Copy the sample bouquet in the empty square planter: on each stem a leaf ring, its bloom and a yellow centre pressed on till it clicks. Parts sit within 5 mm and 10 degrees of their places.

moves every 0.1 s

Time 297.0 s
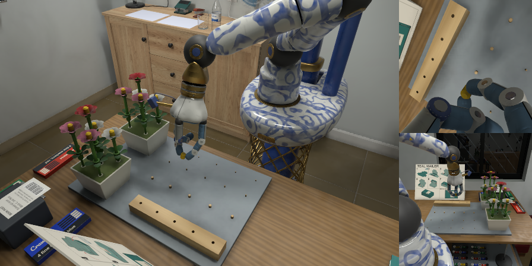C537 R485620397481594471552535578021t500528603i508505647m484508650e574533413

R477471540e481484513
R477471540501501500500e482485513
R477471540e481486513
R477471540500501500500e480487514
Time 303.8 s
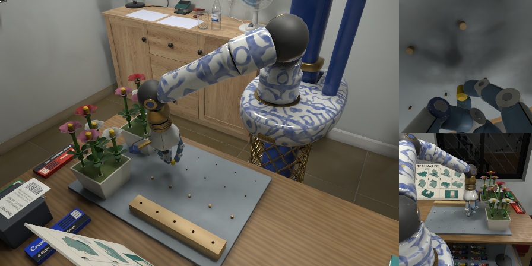C537 R476651417509598515493486599018t500527598i506503646m484508650e543553404

R501518500
R501512500
R500505500
hold
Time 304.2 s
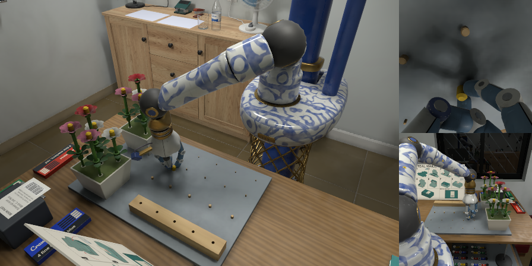C537 R476655417509599514493486599018t500527598i506503646m484508650e542556403

hold
R500500500i503501500m497502500
Rt500500501
R500500500500499500500i503502500
Rt500500502i502502500m498502500
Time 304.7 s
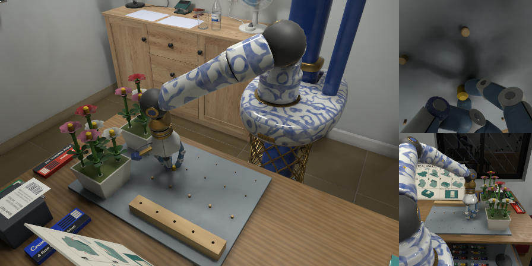C537 R476655417509599514493486599022t500527598i508504646m481509650e542555403

Rt500500501i502502500m498502500
Rt500499499i502502500m498502500
Rt500499500i502502500m498502500
Rt500499499i502502500m498502500
Rt500500499i503502500m498502500
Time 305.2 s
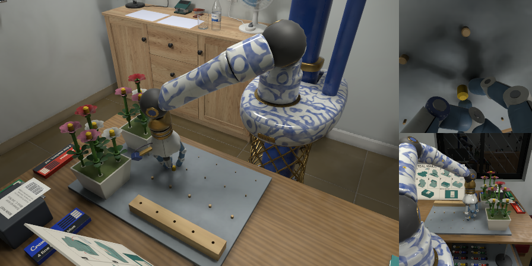C537 R476655417509599514492486599026t500526599i511506646m479512650e542555403

Rm498502500
Ri503501500m498502500
Ri503501500m498502500
R500498500t500501501m497501499
R499491499t500501502i503502500
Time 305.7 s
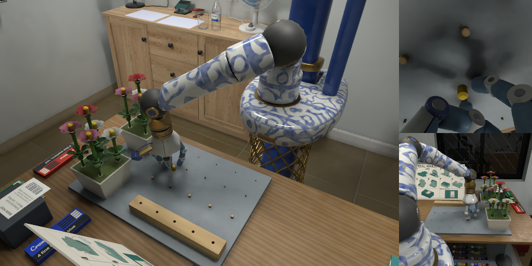C537 R476655417509599514492486599032t500527598i515508646m476514650e542555403

R498484498t500501502i503502500m499500499
R498482497t500501502i503502500m501499499
R499485498t500501503i503502501m502499499
R500491499i504502501m502499499
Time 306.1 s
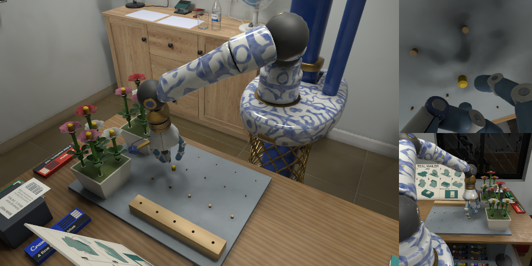C537 R475648416509599514492486599035t500528601i518510646m475514649e543552405

Rm502499499
Rm502499499
Ri501501500m502499499
Rt500488520i495497500m507496499
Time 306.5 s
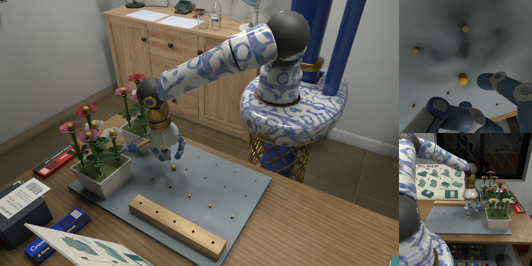C537 R475647416509599514492486599036t500528603i521512647m478512647e544551405

Rt500453542i499500500m502499499
Rt500447538i505503499m496503499
Rt500454522i512507500m489507500
Rt500474506i515509500m485509500
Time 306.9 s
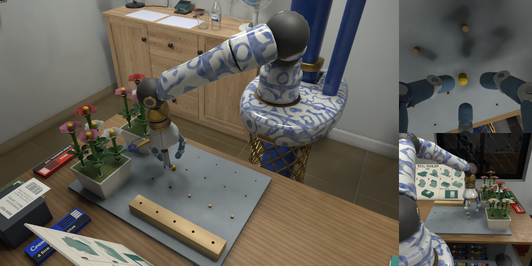C537 R475647416509599514492486599042t500473645i526515647m474515647e544551405

Rt500481502i516509500m484509500
Rt500481501i516509500m484509500
Rt500478501i516509500m484509500
Rt500478500i516510500m484509500
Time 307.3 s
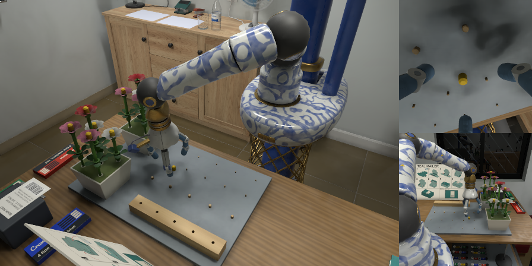C537 R475647416509599514492486599088t500448647i545526647m455526647e544551405

Rt500480500i516510500m483509500
Rt500482499i516509499m484509499
Rt500484500i516509499m488507500
Rt500486500i509505500m490506500
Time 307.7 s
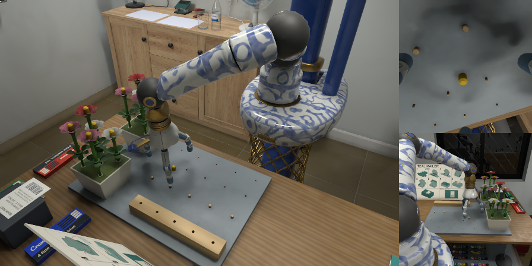C537 R475647416509599514492486599133t500424647i565538647m436536647e544551405

Rt500492500i507504500m493504500
Rt500496500i504502500m494504500
Rt500498500
hold
Rt500505500i497498500m503498500
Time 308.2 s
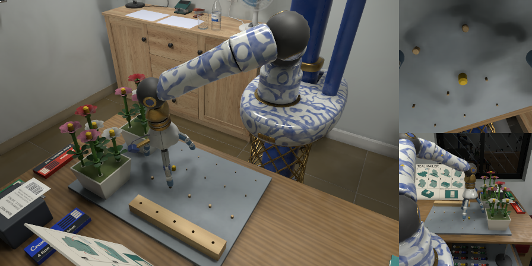C537 R475647416509599514492486599142t500417647i571541647m429541647e544551405

R501499501497497501500t500511500i492495500m508495500
R503499502494494502500t500511500i490494500m510494500
R505498503493492504500t500509499i490495499m509495499
R506498504492491504500t500507499i490495499m509495499
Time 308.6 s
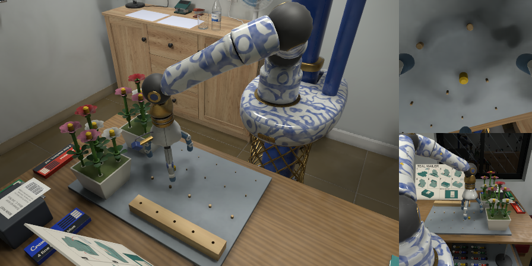C537 R476647416504600508485493599123t500430647i560534647m439535647e545546407

R505499503493492503500t500506500i490494500m509495500
R503499502495494503500t500505500i489493500m510494500e504491505
Rt500506500i489493500m510494500
Rt500507500i489494500m510494500
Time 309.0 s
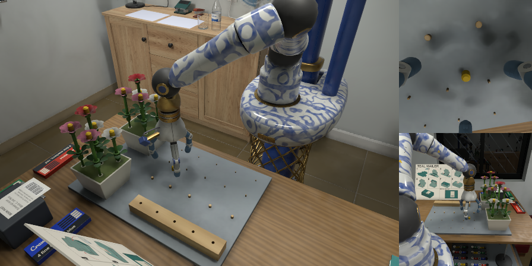C537 R478647417500600500476500597099t500438647i547527646m451528647e547542409

Rt500508500i489494500m510494500
Rt500509500i489494500m510494500
Rt500509500i490494500m510494500
Rt500509500i490494500m510494500
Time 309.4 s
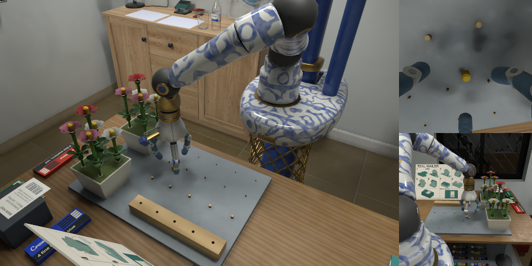C537 R478647417500600500476500597077t500447647i536521646m461522647e547542409

Rt500510500i490494500m511494500
Rt500512500i491495500m511494500
Rt500512500i496498500m505497500
Rt500512500i497498500m505497500
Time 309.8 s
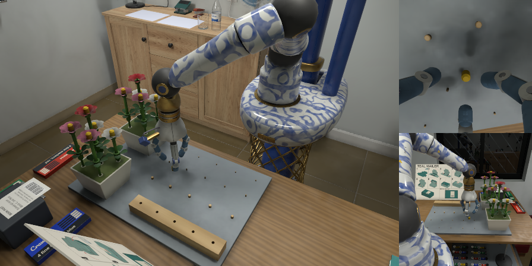C537 R478647417500600500477500597050t500460647i525514646m473515647e547542409

Rt500509500i499500500m501499500
Rt500503499i494496499m507496498
Rt500503500i499500500m502499500
R500501501t500505500i497498500m504498500
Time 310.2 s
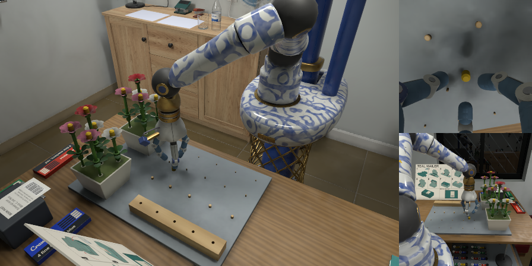C537 R478647417500600501477500597037t500470646i521512646m479512646e547542409

R500505501t500504500i497498500m503498500
R500510500t500505500m504498500
R500514500t500505500i496498500m504498500
R500514500499500500500t500505500i497498500m504498500
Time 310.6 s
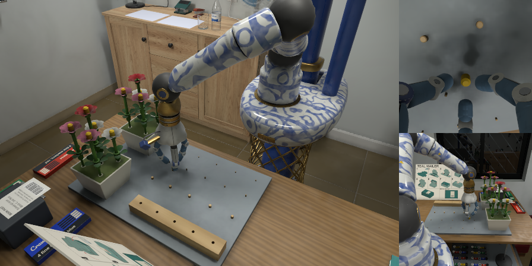C537 R478651417500600501477499597028t500476647i518510646m482510646e545544408

R500511500t500505500i497498500m504498500
R500508500t500505500i496498500m504498500
R500504500t500505500m504498500
Rt500505500i496498500m504497500
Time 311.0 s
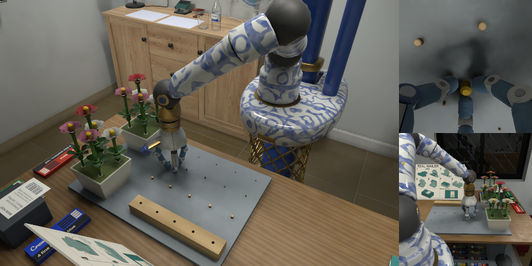C537 R478655417500600500477500597017t500483647i514508646m486508647e544545408

Rt500505500i496498500m504497500
Rt500505500i496498500m504497500
Rt500503500i496498500m505497500
Rt500502499i497498499m503498498
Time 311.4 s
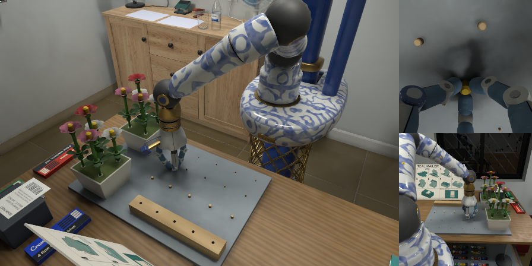C537 R478655417500600500477500597010t500486647i512507647m489506648e544545408

Rt500502498i498498498
hold
R500497500i498499498
R500486500
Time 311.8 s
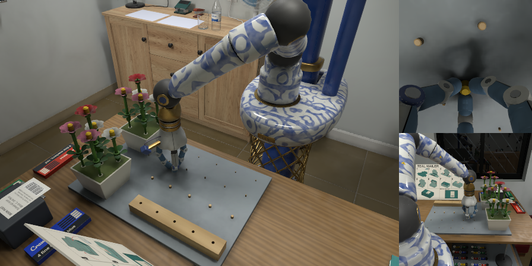C537 R478654417500600500477500597010t500486646i512507646m489506647e544545408

R500473500
R500461500
R500453500e516480510
R500451500e516482510
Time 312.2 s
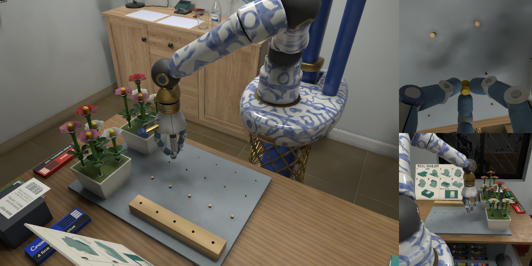C537 R478638417500600499477501597010t500486646i512507646m489506647e550537412

R500450500
R498450502
R496450505
R492452510
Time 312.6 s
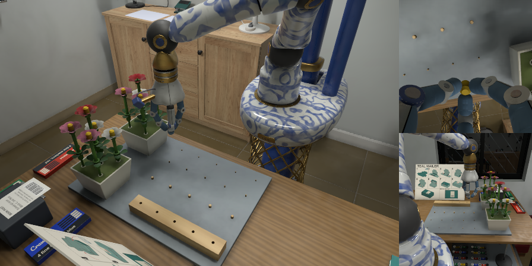C537 R477616418500600499476501597010t500486646i512507646m489506647e555528419

R488455516e496489512
R483459523
R479464527
R476469531501500500500
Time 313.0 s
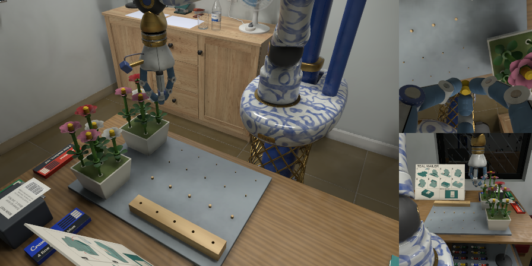C537 R470598427500600499476501597010t500486646i512507646m489506647e551523425

R475472534
R475472534
R476473532
R480478528
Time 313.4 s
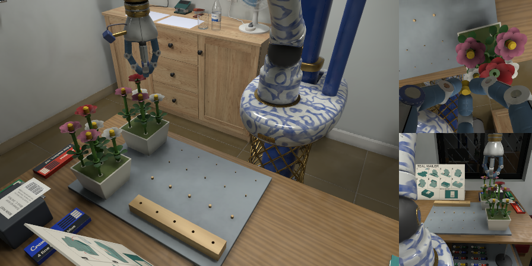C537 R459585442500600500476500597010t500486646i512507646m489506647e540521432

R484483522
R487489517
R491496512
R495506507
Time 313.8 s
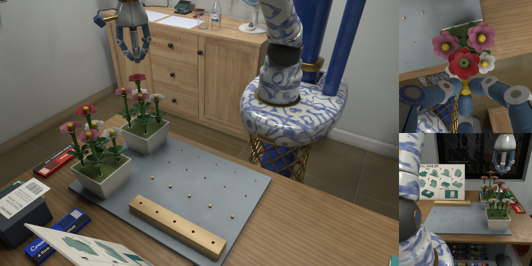C537 R454580449500600500476500597010t500486646i512507646m489506647e534521436

R498511503e497505496
R499507501e499504496
hold
hold
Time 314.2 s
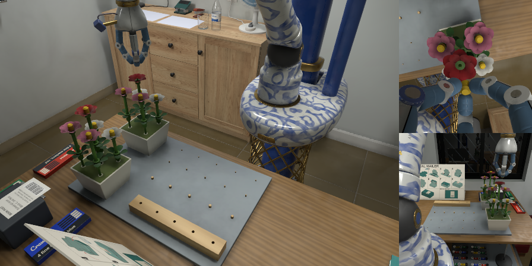C537 R453583451500600500476500597010t500486646i512507646m489506647e533523435

R498505493
R495509487
R496511489
R499511495
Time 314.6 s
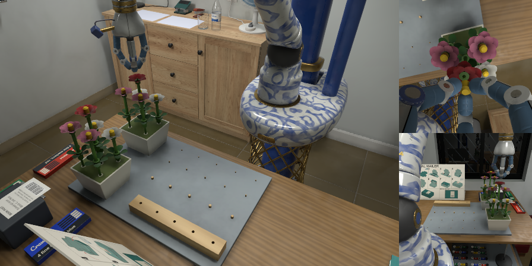C537 R452586447500600500476500597010t500486646i512507646m489506647e532525433

R502511500
R502510502
R502507502
R502504502
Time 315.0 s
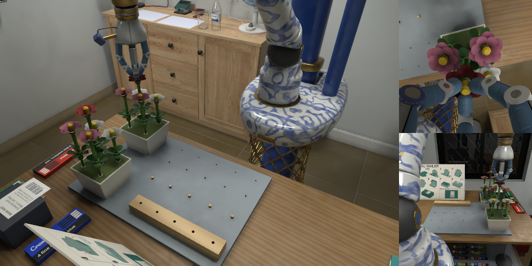C537 R452591447500600500476500597010t500486646i512507646m489506647e532525432

R502502501
R501502501
R501502501
hold
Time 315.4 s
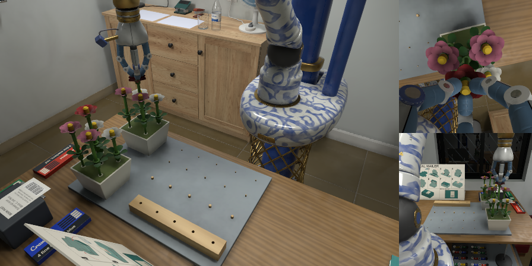C537 R453592448500600500476500597010t500486646i512507646m489506647e533525432

R500500502
R499500503
R499500504
R500500504
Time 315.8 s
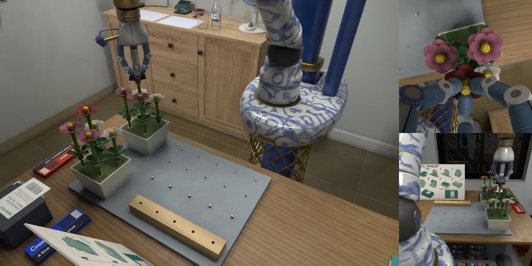C537 R453592449500600500476500597010t500486646i512507646m489506647e533525432

hold
hold
hold
Rt500501500i499499500m501500500
R500501500t500501500i499500500m501500500
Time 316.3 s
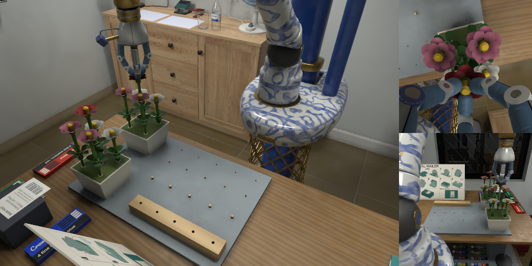C537 R453592449500600500476500597010t500486646i512507646m489506647e533524433

Rt500499500i501501500m499500500
Rt500498500i502501500m498501500
Rt500497500m498501500
Rt500497500i502501500m497501500
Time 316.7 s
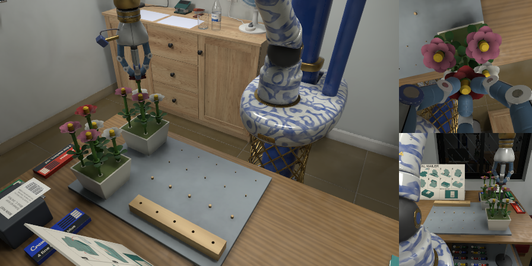C537 R453592449500600500476500597014t500484647i513508647m488507647e532525433

Rm497502500
R500499500
R500493500i501501500
R499487500
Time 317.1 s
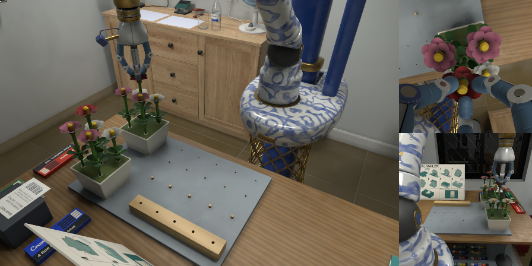C537 R453591449500600500476500597019t500482647i515509646m485509647e533524433

R499490500
hold
hold
R501500500t500503500i498498500m503498500
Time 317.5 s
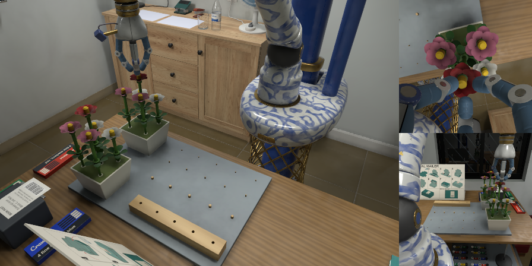C537 R453589449500600500476500597019t500482647i515509647m485509647e533524433

R502501500t500505500i496497500m505497500
R502501499t500505500
R502500499t500505500i496498500m505497500
R502500499t500501499i498499499m502499499
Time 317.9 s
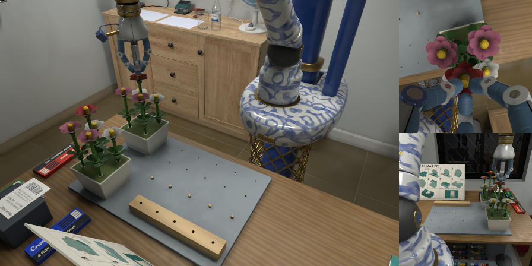C537 R454589449500600500476500597008t500488647i511506647m490506647e533524433

R501501499t500506497i492496496m508495495
R501503500t500502500i498499500m501499500
R500505500t500503499i496498498m504497498
R500507500t500507496i491495494m511494494
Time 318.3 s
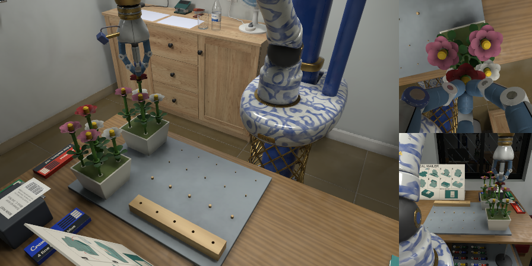C537 R454591449500600500476500597001t500491645i507504645m493503645e534524433

R500509500t500500501i500500501m499501501
R500510500t500501500i499500500m502500499
R500511500t500503499i495498498m505498497
hold
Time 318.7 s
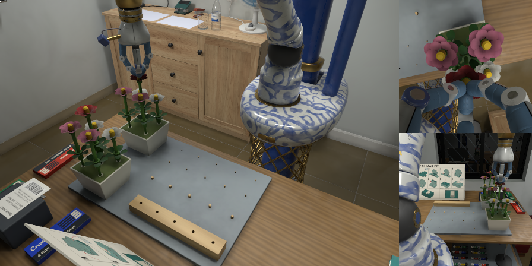C537 R454592449499600500476500597001t500492645i508505645m493504645e534524433

R500509499
hold
hold
R499504499e498503496
R499500499
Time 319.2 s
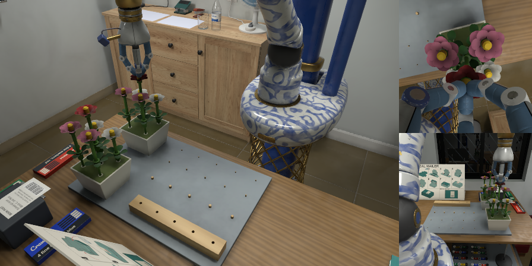C537 R454592449500600500476500597001t500492645i508505645m493504645e534524432

R498499501
R498499502
R498499502
R498499501m505497498
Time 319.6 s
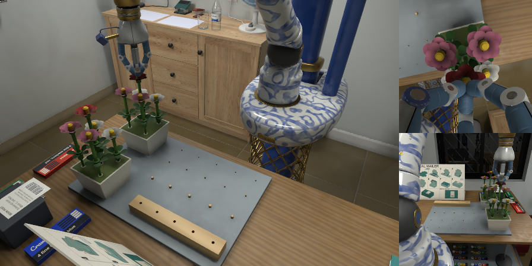C537 R453591449500600500476500597001t500492645i507504645m493504645e533524432

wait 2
R500500500
R500499500
hold
R500499500m505497497
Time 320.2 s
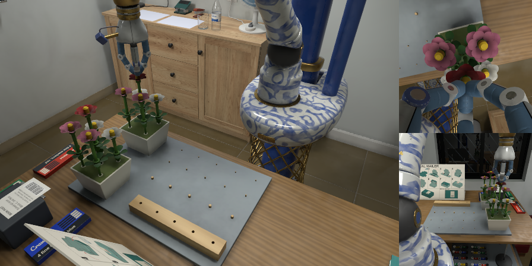C537 R453591449500600500476500597000t500492645i507504645m494503645e533524433

R500498500t500504498i494497497m506497496
R500497500t500505498m507496496
hold
hold
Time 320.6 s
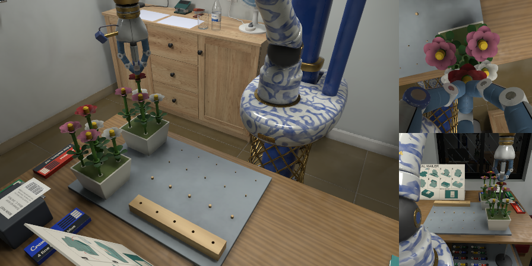C537 R453590449500600500476500597000t500492645i507504645m494503645e533524433

R500489500t500496501i503502501m496502501
R501478501t500490501i508505501m491505501
R503477504t500490501i508505501m491505501
R505480505
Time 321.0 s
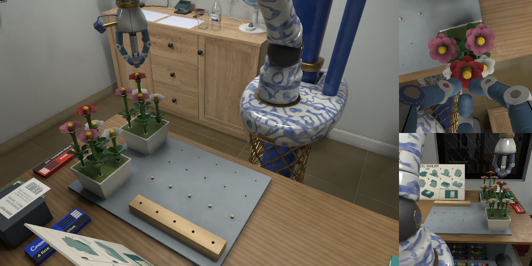C537 R453583450500600500476500597013t500484646i512507646m488507646e534522435

R504489503i503502501
hold
R500500500
hold
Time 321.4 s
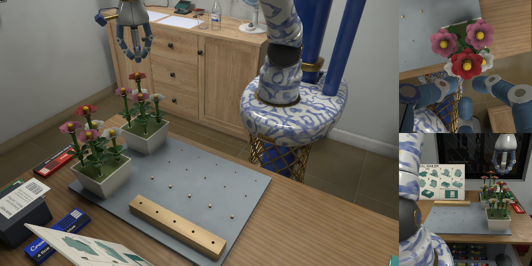C537 R454580451500600500476500597020t500482647i515509647m485509646e534521436

R500498500t500497500i503501500m497502500
R498488499500501500500t500492500i508504500m493505500
R496478498500503500500t500487500i512507500m488507500
R489475495500506500500t500484500i515509500m485508500
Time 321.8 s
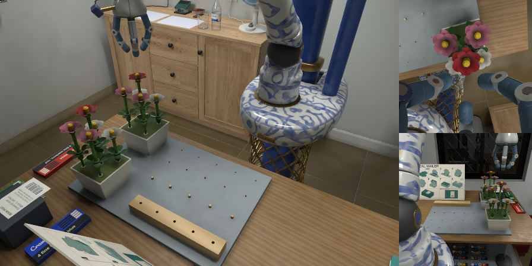C537 R453573450500600500479500598039t500472647i524514647m476514646e534521437

R482476492500510500500t500483500i516509500m484509500
R481482491500511500500t500483500i516509500m484509500
R484488493500509500500
R491494496
